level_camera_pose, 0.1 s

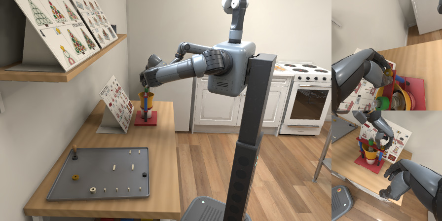R 78 466 1708, 21 94 -27, -98 21 -4, 40, tips 17 18 124, 26 75 125, 6 75 124, -15 75 121. L -116 511 1611, -1 100 0, 62 1 -78, 21, tips 16 -27 123, 25 -65 125, 6 -64 124, -13 -40 63. Base. Camera 739, 1 40 92, 100 -3 0
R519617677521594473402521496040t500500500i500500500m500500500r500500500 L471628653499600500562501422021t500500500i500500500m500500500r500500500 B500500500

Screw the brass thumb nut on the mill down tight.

L471628653500600500525500403006t502482495i499509498m500507498r500500497
